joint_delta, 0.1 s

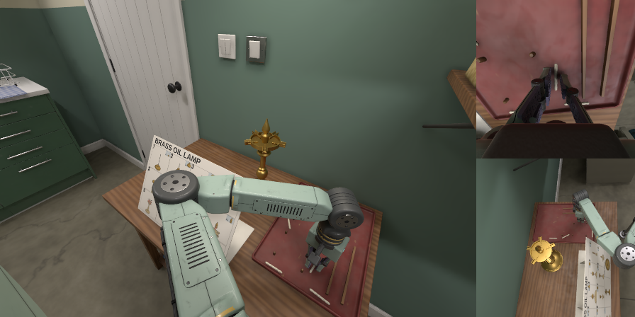R joints -63 91 93 131 91 87 127, 588 -17 28, 0 0 -100, -26 -97 0, 16. Torso joints 599. Base. Camera 232 43 614, 70 40 -59, 50 -87 0

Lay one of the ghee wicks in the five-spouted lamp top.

R501497507499508496499500 B500500500
